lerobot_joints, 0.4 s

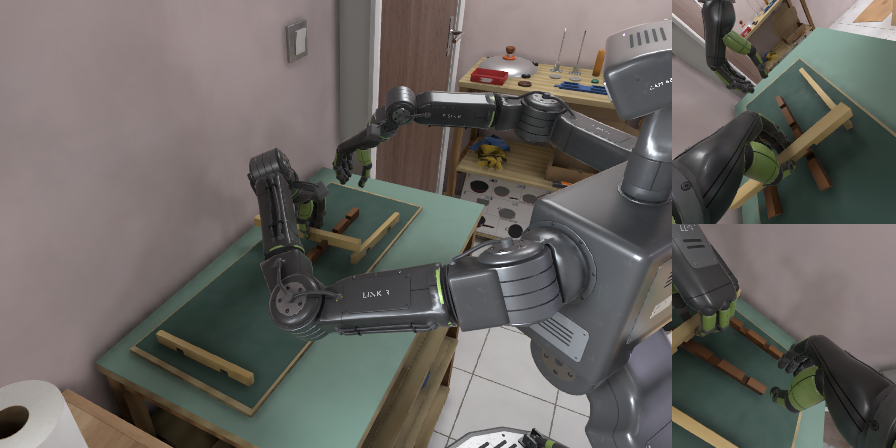R joints 96 1 -89 57 -102 60 -150, 617 97 117, -2 1 -100, 86 51 -1, 30, tips 16 25 124, 21 70 125, 4 70 125, -12 70 122, -27 72 110. L joints 60 44 -39 80 86 -85 -39, 552 252 69, 0 0 -100, -44 90 0, 13, tips 15 -30 124, 21 -59 125, 4 -58 126, -13 -55 122, -27 -54 110. Torso joints 304. Base. Camera -265 699 703, 70 -44 -56, -54 -84 -1
{"right_j1.pos": 95.7, "right_j2.pos": 1.2, "right_j3.pos": -89.4, "right_j4.pos": 57.3, "right_j5.pos": -101.8, "right_j6.pos": 60.5, "right_j7.pos": -150.4, "right_grip.pos": 31, "right_thumb_x.pos": 15.6, "right_thumb_y.pos": 24.6, "right_thumb_z.pos": 124.2, "right_index_x.pos": 21.1, "right_index_y.pos": 69.5, "right_index_z.pos": 125.5, "right_middle_x.pos": 3.6, "right_middle_y.pos": 69.7, "right_middle_z.pos": 125.0, "right_ring_x.pos": -12.5, "right_ring_y.pos": 69.8, "right_ring_z.pos": 122.1, "right_little_x.pos": -27.3, "right_little_y.pos": 72.0, "right_little_z.pos": 109.5, "left_j1.pos": 60.5, "left_j2.pos": 43.9, "left_j3.pos": -38.8, "left_j4.pos": 80.1, "left_j5.pos": 86.1, "left_j6.pos": -84.7, "left_j7.pos": -39.3, "left_grip.pos": 14, "left_thumb_x.pos": 15.2, "left_thumb_y.pos": -30.1, "left_thumb_z.pos": 124.3, "left_index_x.pos": 21.2, "left_index_y.pos": -59.2, "left_index_z.pos": 125.4, "left_middle_x.pos": 4.3, "left_middle_y.pos": -57.7, "left_middle_z.pos": 125.8, "left_ring_x.pos": -13.0, "left_ring_y.pos": -55.1, "left_ring_z.pos": 121.9, "left_little_x.pos": -27.1, "left_little_y.pos": -54.2, "left_little_z.pos": 109.5, "t1.pos": 304.4, "forward.pos": 0.0, "left.pos": 0.0, "turn_left.pos": 0.0}

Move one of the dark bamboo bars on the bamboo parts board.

{"right_j1.pos": 95.5, "right_j2.pos": 6.8, "right_j3.pos": -89.3, "right_j4.pos": 54.3, "right_j5.pos": -101.2, "right_j6.pos": 60.6, "right_j7.pos": -152.7, "right_grip.pos": 31, "right_thumb_x.pos": 15.5, "right_thumb_y.pos": 24.7, "right_thumb_z.pos": 124.2, "right_index_x.pos": 21.0, "right_index_y.pos": 70.1, "right_index_z.pos": 125.6, "right_middle_x.pos": 3.6, "right_middle_y.pos": 69.8, "right_middle_z.pos": 125.0, "right_ring_x.pos": -12.5, "right_ring_y.pos": 69.9, "right_ring_z.pos": 122.1, "right_little_x.pos": -27.2, "right_little_y.pos": 72.2, "right_little_z.pos": 109.5, "left_j1.pos": 66.9, "left_j2.pos": 33.0, "left_j3.pos": -42.3, "left_j4.pos": 66.4, "left_j5.pos": 83.5, "left_j6.pos": -85.6, "left_j7.pos": -46.6, "left_grip.pos": 0, "left_thumb_x.pos": 12.9, "left_thumb_y.pos": -43.2, "left_thumb_z.pos": 120.4, "left_index_x.pos": 20.3, "left_index_y.pos": -52.4, "left_index_z.pos": 123.3, "left_middle_x.pos": 4.4, "left_middle_y.pos": -54.5, "left_middle_z.pos": 124.6, "left_ring_x.pos": -12.4, "left_ring_y.pos": -51.4, "left_ring_z.pos": 120.3, "left_little_x.pos": -27.0, "left_little_y.pos": -54.2, "left_little_z.pos": 109.5, "t1.pos": 304.4, "forward.pos": -0.1, "left.pos": -0.1, "turn_left.pos": 0.0}
